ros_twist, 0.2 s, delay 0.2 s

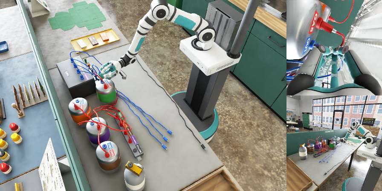R 767 -122 233, 96 27 0, 13 -45 88, 9, tips 0 -10 145, 5 -1 142, 10 9 146, -8 12 146, -13 -3 146. Base. Camera 1008 910 1285, -30 -56 -78, -88 47 0

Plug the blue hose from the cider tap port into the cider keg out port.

twist: {linear: {x: 0.009, y: -0.009, z: -0.003}, angular: {x: 0.00, y: 0.00, z: 0.00}}
gripper: {position: 0.008}
thumb: {thumb_x: 0.000, thumb_y: 0.000, thumb_z: 0.000}
index: {index_x: -0.005, index_y: 0.000, index_z: -0.003}
middle: {middle_x: -0.003, middle_y: -0.005, middle_z: -0.003}
ring: {ring_x: 0.003, ring_y: -0.005, ring_z: -0.005}
little: {little_x: 0.000, little_y: 0.000, little_z: 0.000}
cmd_vel: {linear: {x: 0.000, y: 0.000}, angular: {z: 0.00}}
